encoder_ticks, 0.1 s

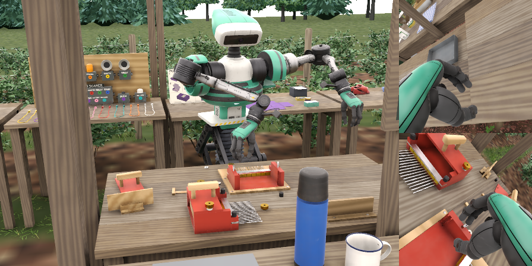R joints 110 29 -120 92 77 -96 140, 528 -205 967, 4 -2 -100, 18 -98 3, 33, tips 15 23 124, 24 71 126, 7 71 125, -10 40 65, -22 40 58. L joints 33 103 -36 126 69 -50 45, 432 377 1008, 0 1 -100, -100 -8 0, 32, tips 15 -23 124, 24 -70 126, 6 -70 125, -10 -40 66, -21 -39 59. Torso joints 294. Base. Camera 1879 -911 1505, -90 35 -28, 37 93 -3
3300,2382,688,3096,2922,950,3646,33,15,23,124,24,71,126,7,71,125,-10,40,65,-22,40,58,2425,3216,1639,3482,2830,1484,2563,32,15,-23,124,24,-70,126,6,-70,125,-10,-40,66,-21,-39,59,294,0,0,2048

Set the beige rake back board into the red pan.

3360,2528,623,3195,2824,1050,3494,32,15,23,124,24,71,126,7,71,125,-10,40,65,-22,40,59,2417,3218,1648,3482,2831,1485,2564,32,15,-23,124,24,-71,125,6,-71,125,-10,-40,65,-21,-39,59,293,0,0,2048
